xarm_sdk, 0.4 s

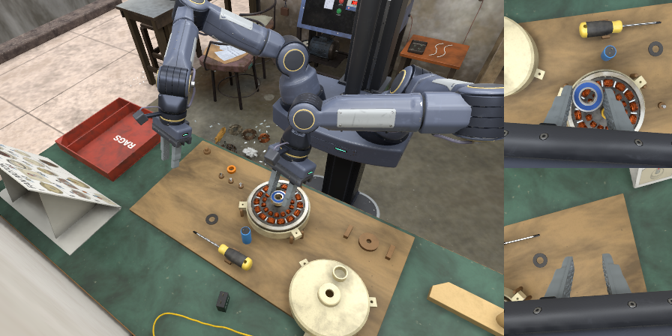R 570 -289 1046, 35 -6 -94, -17 -99 0, 36. L 518 30 1044, 35 -8 -93, -23 -97 0, 39. Base. Camera 916 270 1673, -52 -41 -75, -56 83 -7
right.set_servo_cartesian([570.1, -288.9, 1046.2, -180.0, -20.6, -9.9])
right.set_gripper_position(276)
left.set_servo_cartesian([518.0, 30.0, 1043.5, 179.8, -21.0, -13.0])
left.set_gripper_position(300)
base.move(0.0, 0.0, 0.0)

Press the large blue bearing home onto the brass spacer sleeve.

right.set_servo_cartesian([570.3, -288.9, 1046.1, -180.0, -20.6, -9.9])
left.set_servo_cartesian([466.9, -3.2, 1033.3, 179.8, -20.9, -13.0])
left.set_gripper_position(224)
